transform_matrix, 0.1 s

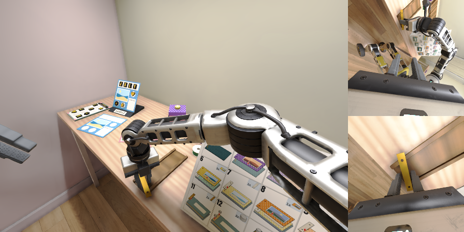R 471 66 822, 0 0 -100, 37 -93 0, 27. L 380 276 1067, -4 -73 -68, -3 -68 74, 30. Base. Camera 130 -9 1275, 87 -8 -49, -9 -100 0
right matrix: 0.930 0.367 0.000 0.471 0.367 -0.930 -0.002 0.066 -0.001 0.002 -1.000 0.822; gripper: 0.027
left matrix: 0.999 -0.026 -0.038 0.380 -0.045 -0.677 -0.735 0.276 -0.006 0.736 -0.677 1.067; gripper: 0.030
base: 0.000 0.000 0.000

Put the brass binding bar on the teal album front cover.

right matrix: 0.930 0.367 -0.001 0.471 0.367 -0.930 -0.001 0.067 -0.001 0.001 -1.000 0.822; gripper: 0.013
